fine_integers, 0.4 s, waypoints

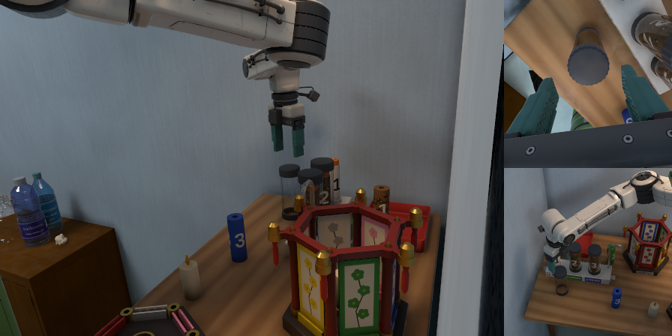R 496 572 201, 0 0 -100, 78 -62 0, 72. Base. Camera 701 -395 490, -29 90 -32, 96 28 -9
49560,57209,20060,-28288,-13665,-67,7238,0,0,0

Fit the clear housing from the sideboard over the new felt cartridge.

49605,57126,13655,-28282,-13663,-64,7238,2,4,-1
